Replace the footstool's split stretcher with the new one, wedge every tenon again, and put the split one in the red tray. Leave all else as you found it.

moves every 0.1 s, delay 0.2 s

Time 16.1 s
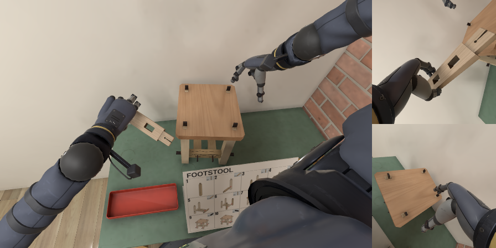C552 R553591363500600500448500585096t515488623i524605624m506606625r490540566l478539559e588482297 L459596339475565571447552433036t514479624i523428625m506428625r490457556l478458551e403607238 E468552

L477541489512488494500
L473543490512488494500
L475542491511489494500e549519453
L477540492510490494500e542511466
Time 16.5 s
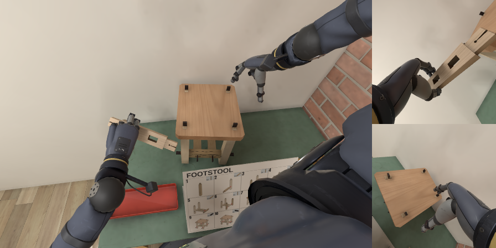C552 R553591363500600500447500585096t515488623i524605624m506606625r490540566l478539559e588482297 L454613334467554577467570437036t514479624i523428625m506428625r490457556l478458551e424625211 E468552

L479538492509490495500e522504481
L478539492510489494500e502500493
L475540492512489493500
L473541492512489493500
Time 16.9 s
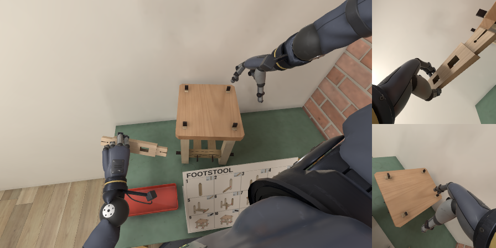C552 R553591363500600500448500585096t515488623i524605624m506606625r490540566l478539559e588482298 L444628331461547579481580443036t514479624i523428625m506428625r490457556l478458551e434627202 E468552

L474541492512489493500
L483528494509492495500
L493511498504496498500t505465488m499516495
hold
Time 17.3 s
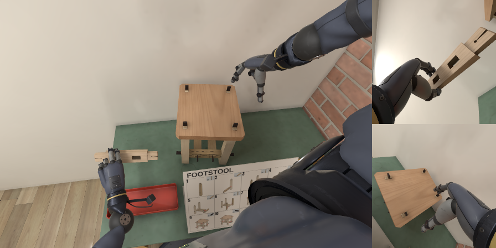C552 R553591363500600500448500585096t515488623i524605624m506606625r490540566l478539559e589482297 L434646327452538579498589455036t514479624i523429625m506428625r490457556l478458551e432627204 E468552

hold
R494518489t500502501i500497501m500498500 L500499499
R488537478499501500500t500510501i500487501m500490500
R487545473t500511501i500485501m500488500
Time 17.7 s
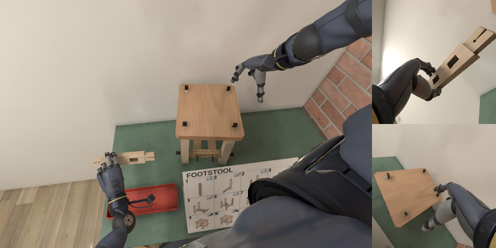C552 R553591363500600500448500585096t515488623i524605624m506606625r490540566l478539559e588482297 L431649326450536579500591459036t514479624i523428625m506428625r490457556l478458551e432627206 E468552

R488544474499501500500t500513501i500488500m500488500
R484544475499501499500t500512500i500490500m500488500e532561517
R479541478499501499500t500513500i500489500m500488500e520559521
R469528493499502499500t500512500i500490500m500488500e511560525
